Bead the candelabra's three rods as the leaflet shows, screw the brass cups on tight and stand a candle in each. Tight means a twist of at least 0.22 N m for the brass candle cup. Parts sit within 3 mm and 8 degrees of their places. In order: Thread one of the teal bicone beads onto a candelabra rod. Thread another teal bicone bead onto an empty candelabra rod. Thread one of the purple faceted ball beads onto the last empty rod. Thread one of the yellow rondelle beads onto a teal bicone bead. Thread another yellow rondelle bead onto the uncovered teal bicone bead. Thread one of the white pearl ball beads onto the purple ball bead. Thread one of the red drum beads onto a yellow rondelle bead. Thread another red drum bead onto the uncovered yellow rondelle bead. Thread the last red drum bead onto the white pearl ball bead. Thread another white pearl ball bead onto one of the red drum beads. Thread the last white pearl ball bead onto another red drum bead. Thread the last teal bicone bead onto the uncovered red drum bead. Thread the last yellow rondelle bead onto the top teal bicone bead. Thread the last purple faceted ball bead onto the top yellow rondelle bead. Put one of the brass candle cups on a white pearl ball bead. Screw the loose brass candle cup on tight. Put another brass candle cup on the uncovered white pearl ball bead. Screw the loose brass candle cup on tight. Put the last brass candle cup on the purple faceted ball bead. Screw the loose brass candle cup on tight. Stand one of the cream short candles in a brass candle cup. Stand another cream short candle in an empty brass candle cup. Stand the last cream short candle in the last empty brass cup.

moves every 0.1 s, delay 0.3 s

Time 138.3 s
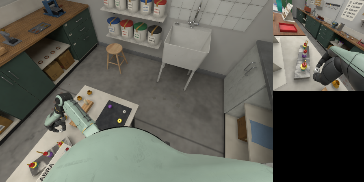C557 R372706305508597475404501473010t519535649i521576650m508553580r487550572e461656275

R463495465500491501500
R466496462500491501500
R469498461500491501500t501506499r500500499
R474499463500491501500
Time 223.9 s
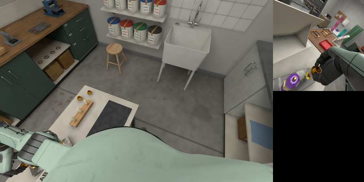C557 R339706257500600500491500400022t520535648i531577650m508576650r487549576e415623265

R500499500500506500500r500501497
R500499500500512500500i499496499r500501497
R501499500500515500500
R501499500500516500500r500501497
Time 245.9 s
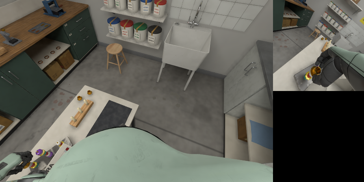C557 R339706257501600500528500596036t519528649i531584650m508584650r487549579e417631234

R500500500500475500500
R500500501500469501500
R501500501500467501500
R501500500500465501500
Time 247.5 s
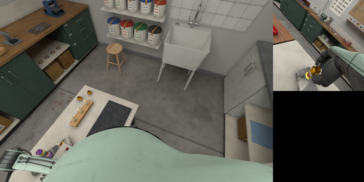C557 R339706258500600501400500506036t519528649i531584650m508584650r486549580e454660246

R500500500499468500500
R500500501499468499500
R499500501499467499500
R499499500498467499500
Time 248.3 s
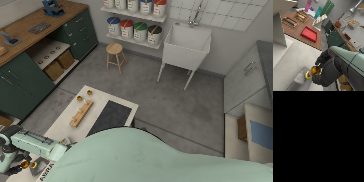C557 R339706258500600501440500420036t519528649i531584650m508584650r486549580e437648259

R501499500500485500500t500505500i500494500m500495500
R500499500500485499500t500505500i500495500m500495500
R500499500500485499500t500502499i499498499m500499499
R500500500500486500500t500506498i499497499m500498499r500500498
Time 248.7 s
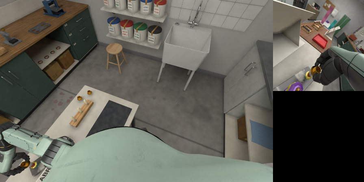C557 R339706258499600500468500405024t519534649i531578650m508578650r486549580e426637263

R500500500500491500500t500510497i499496498m500497498r500500496
Ri499495498
Rt500510497i499494498m500495498r500500497
Ri499494499r500500497
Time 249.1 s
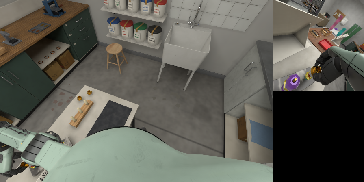C557 R339706258500600500490500401022t520535649i531577650m508576650r487549579e417625265

Rr500500497
R501499500500502500500m500496499r500501497
R500499500500507500500r500501497
R500499500500513500500
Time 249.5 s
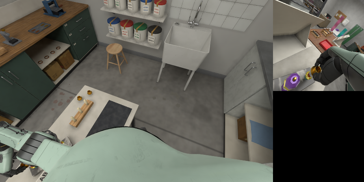C557 R339706258500600500491500400021t520536648i531576650m508576649r487549574e415623265

R500499500500515500500r500501497
R500499500500516500500
R500499500500516501500
R500499500500516501500r500501498
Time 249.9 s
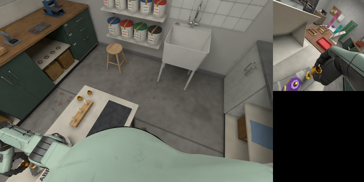C557 R339706258501600500477500403021t519536648i531576650m508576650r487550571e420630264

R500499500500521500500
R500499500500528500500
R500499500500532500500
R500499500500533500500
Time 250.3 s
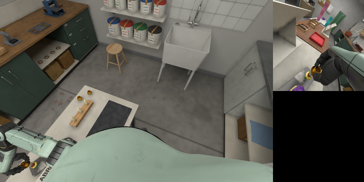C557 R339706258500600500453500412021t519536648i531576650m508576650r486551568e429640262

R500499500501533500500
R500499500501533500500
R500499500500532501500
R500499501500530501500
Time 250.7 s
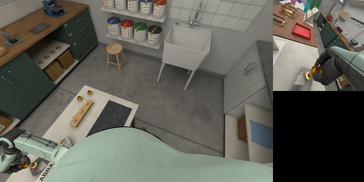C557 R339706258501600499417500445021t519536648i531576650m508576650r486552567e442652256

R500499500501530500500
R500499500501530500500
R500499501500530500500
R500499501500529500500
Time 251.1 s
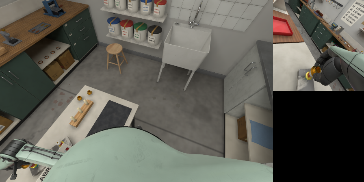C557 R339706258500600499400500490021t519536648i531576650m508576650r486552567e452658250

R500499500501529499500
R500499500501530499500
R500500501500530500500
R500499501500531500500
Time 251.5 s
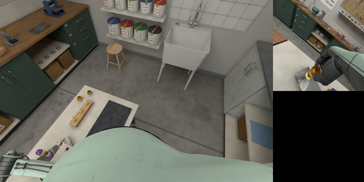C556 R339706258500600499407500535021t519535648i531575650m508576650r486552567e454660245

R500499501501533499500
R500500501501534499500t502511498
R501500501500535499500
R501500500500535499500
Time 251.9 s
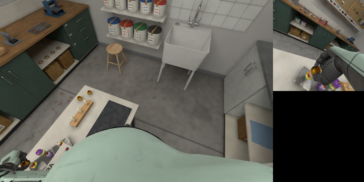C556 R339706258499600499433500575021t519535648i531575650m508575650r486552567e449658241

R501500501500535499500
R501500501500533499500
R501500501500526499500
R501500501500519499500
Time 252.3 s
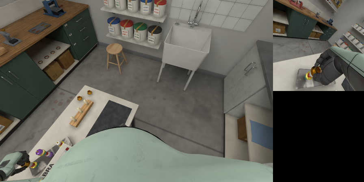C557 R339706257499600500488500599021t519535649i531575650m508575650r486552567e433647235

R501500501500516499500
R501500501499516499500
R501500501499517499500
R501500501500515500500t502508498i500497499m500498499
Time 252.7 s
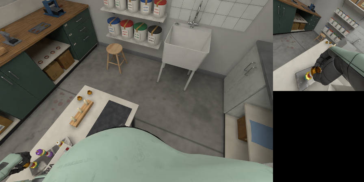C557 R339706258500600500519500598021t519535649i531575650m508575650r486552567e424638234

R501500501500509500500t501502500i500499500m500499500
Rt500499500i500501500m500501500
hold
Ri500502500m500501500
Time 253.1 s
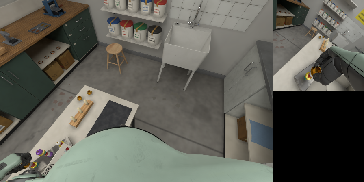C557 R339706258500600501541500591021t519535649i531575650m508575650r486552567e414626234

Rt501500500m500502500
Rt501498500i500504500m500504500
Rt501494499i500507500m500507500r500498504
Rr500497507
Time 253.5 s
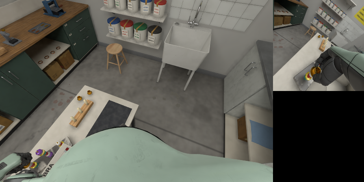C557 R339706258500600500542500591025t518532649i531576650m508576650r486552567e412624234

Rt500498500r500498509
Rt500501500r500499507
R500500499500499500500r500500505
R500500499500493500500
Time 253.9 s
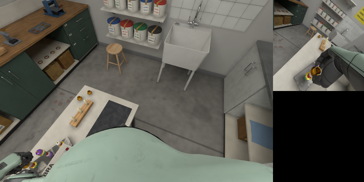C557 R339706258500600500541500591037t519527648i531583650m508583650r487549573e412624234

R500500500500486500500
R501500501500484500500r500500501
R501499500500484500500
R501500500500484500500
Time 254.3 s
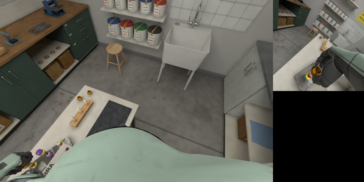C557 R339706257500600500534500594036t519528648i531584650m508584650r487549579e415627234

R500500500500483500500
R500501500500478501500
R500500500500471501500
R501500501500467500500
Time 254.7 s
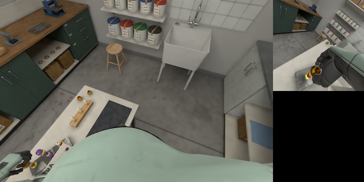C557 R339706257501600500510500600036t519528648i531584650m508584650r487549580e424639234

R501500501500466501500
R501501500500465501500
R500500500500465501500
R500500500499467501500
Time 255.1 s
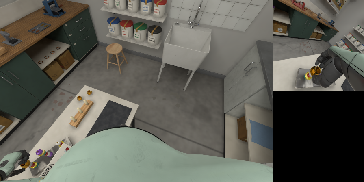C557 R339706258501600500459500591036t519528648i531584650m508584650r487549580e441653237

R500500500499469501500
R500500500499469501500
R500501501499470500500
R500500501499471500500
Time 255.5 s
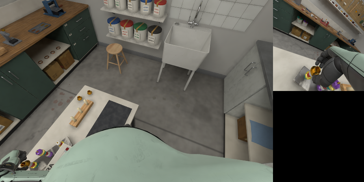C557 R339706257501600500423500563036t519528648i531584650m508584650r487549580e450658240

R500501500499471501500
R500501500499471501500
R500500500499470500500
R499500500499470500500
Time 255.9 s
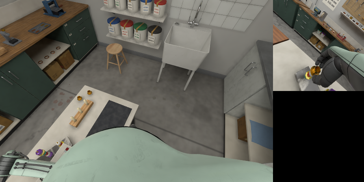C557 R339706258500600501401500516036t519528648i531584650m508584650r487549580e454660246

R499500501499470500500
R500500501499469499500
R500500500499467499500
R500500500499467500500
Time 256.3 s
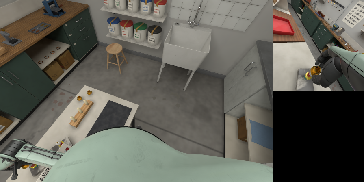C557 R339706258500600501403500476036t519528648i531584650m508584650r487549580e451658250

R499500500499467500500
R500499500499467499500
R500499500499469499500t500502500i500497500m500498500
R500499499499476499500t500505500i500494500m500494500
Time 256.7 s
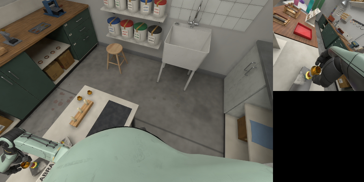C557 R339706258499600501427500432036t519528648i531584650m508584650r487549580e442652256

R500499499499482499500t500508500m500491500
R501499500500485499500t500506500i500494500m500495500
R500499500500485499500i500495500m500495500
R500499500500485499500t500501499i499498499m500499499
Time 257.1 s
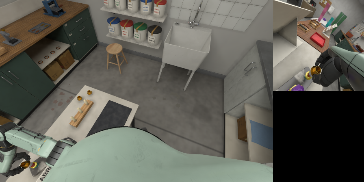C557 R339706257499600500462500408029t519532648i531579650m508580650r487549580e429640262

R500500500500485500500t500505499i499498499m500497499r500500498
R500500500500490500500t500508498i499497499m500497498r500500496
Rt500506499i500498499m500498499
R501499500t499506499i500496499m500497499r500500496
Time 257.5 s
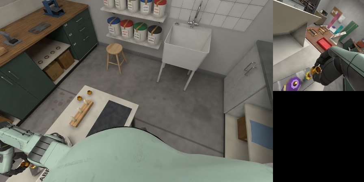C557 R339706257500600500484500401023t520534648i531576650m508576650r487549580e419629264

Rr500500497
Rm500496499r500500497
Rr500501497
R500499500500505500500
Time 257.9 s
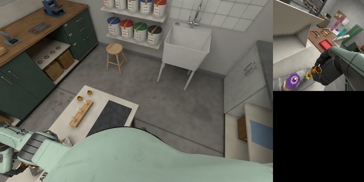C557 R339706257500600500490500400022t520535649i531576650m508576650r487549574e415623265

R500499500500511500500t500507498r500501497
R501499500500515500500
R501499500500516500500
R500499500500516500500r500502498
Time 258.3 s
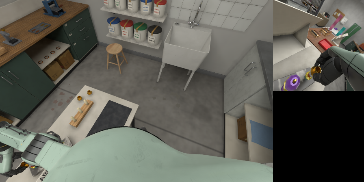C557 R339706257500600500485500401022t519535649i531576650m508575650r486550571e417625265

R500499500500516501500
R500499500500519501500
R501499500500526500500
R500500500500531500500
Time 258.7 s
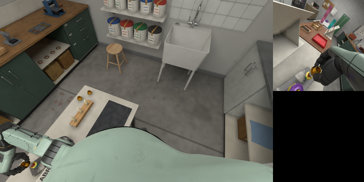C557 R339706257500600500458500409021t518535648i531575650m508576650r486552568e428640262

R500500500500533500500t502508498m500495498
R501499500500533500500t502509498
R501500500501533501500t502510498i499496499
R500500500501532500500
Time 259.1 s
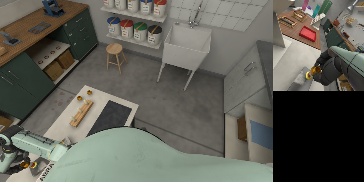C557 R339706257501600500423500437021t519535648i531575650m508576650r486552568e441651257

R501499500500531500500
R500500500500530500500
R500500500501530500500
R500499500501529500500
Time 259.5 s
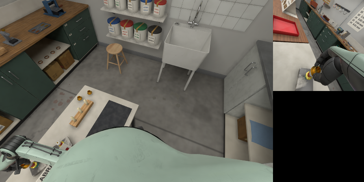C557 R339706258501600499403500476021t519535648i531576650m508575650r486552568e449657252

R500500500501529500500
R500500500501529500500
R500500500500530500500
R500500500500531500500
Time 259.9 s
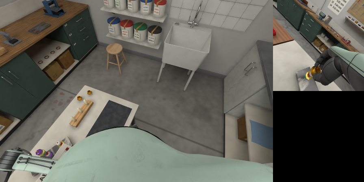C557 R339706258500600499402500521021t519535649i531576650m508575650r486552568e454660246

R500500500501531499500
R500500500501532499500
R500500500500534499500
R500500500500535499500
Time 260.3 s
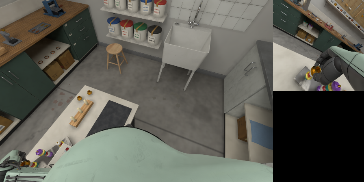C557 R339706257500600500427500568021t519535649i531575650m508575650r486552568e450658241

R500500500500535499500
R500500501500534499500
R501500501500533499500
R501500501500528499500
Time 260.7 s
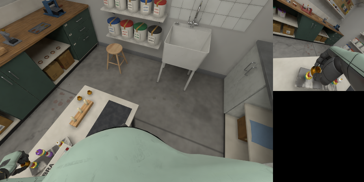C557 R339706257500600500465500594021t519535649i531575650m508575650r486552568e441653237

R500500501500521499500
R501500500500517500500
R501500500500516500500t503510497
R500500501500516499500t503508498i499497500
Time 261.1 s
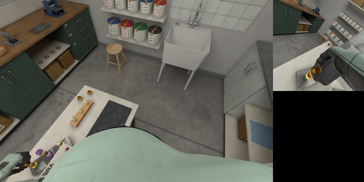C556 R339706257500600500510500599021t519535649i531575650m508575650r486552568e427641234

R500500501500516499500t502506499i499498500m500497499
R501500500499511500500t501503500i500499500m500499500
R501500501499505500500t500501500i500500499m500501500
Rt500500499i500501500
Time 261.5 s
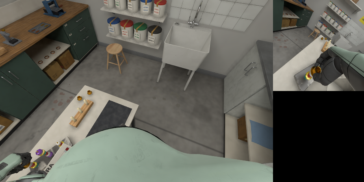C557 R338706257500600500535500594021t520535648i531575650m508575650r486552568e417630234

Rt500500499m500501500
Ri500502500m500502500
Rt500499500i500502500m500503500
Rt500495500i500506500m500507500r500499502
